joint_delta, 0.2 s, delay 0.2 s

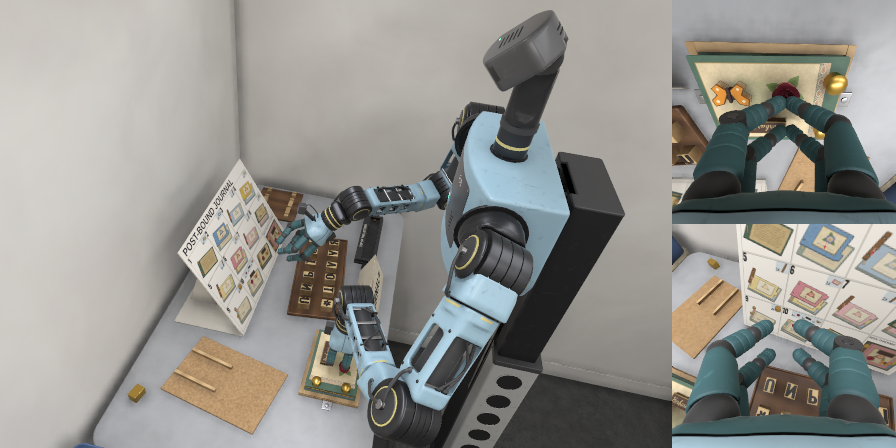R joints 0 24 -34 118 1 -56 115, 481 -82 197, 71 27 -65, 36 -93 0, 20, tips 19 -18 131, 19 18 131, -19 18 131, -19 -18 131. L joints 21 41 -73 114 28 -80 -19, 291 120 63, 7 0 -100, -1 100 0, 0, tips 18 8 130, 19 -5 130, -19 -4 131, -19 9 131. Torso joints 810. Base. Camera 254 830 1083, 9 -76 -64, -98 -19 9

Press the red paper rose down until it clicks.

R499501500504499498500540t500480500i500520500m500520500r500480500 L483542499568449520530560t500529501i500467501m500466500r500529500 B500500500
